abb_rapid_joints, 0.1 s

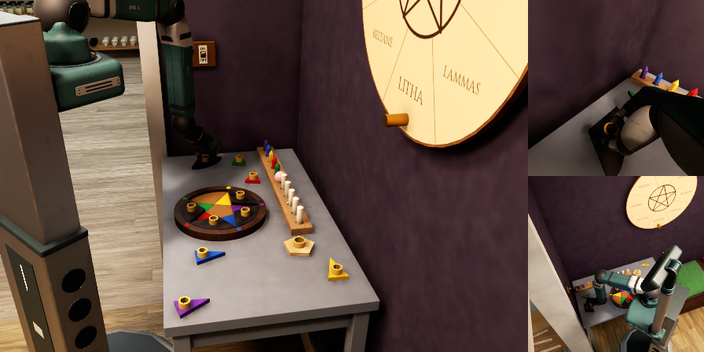R joints -9 89 91 -43 43, 570 111 29, 15 44 -89, 91 -41 -5, 11, tips 15 28 124, 16 63 126, 6 44 64. Torso joints 895. Base. Camera -519 -1061 782, 68 57 -46, 64 -77 1
MoveAbsJ [-8.6,88.9,91.5,-42.8,42.8], vmax, fine, tool0;
g_MoveTo 11.1;
Set_thumb [15.3,27.7,124.3];
Set_index [15.5,63.3,125.6];
Set_middle [6.2,44.4,63.5];
Set_torso [895.1];
Set_base [0.0,0.0,0.0];

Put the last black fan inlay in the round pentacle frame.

MoveAbsJ [-8.5,88.7,93.1,-46.0,47.6], vmax, fine, tool0;
g_MoveTo 0.0;
Set_thumb [16.2,36.6,122.4];
Set_index [17.1,55.4,123.6];
Set_middle [6.2,44.4,63.4];
Set_base [-0.3,0.0,0.0];
